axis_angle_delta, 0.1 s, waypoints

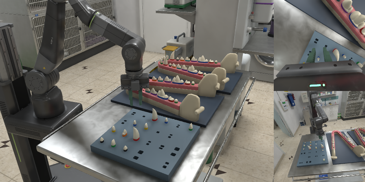R 527 2 956, 0 1 -100, 91 41 0, 26. Base. Camera 907 -880 1494, -35 82 -45, 93 37 -5

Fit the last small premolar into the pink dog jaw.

position: 0.8 -10.9 -1.4; rotation: -0.02 0.00 -1.00 25.3
base: 0.0 -0.1 0.0
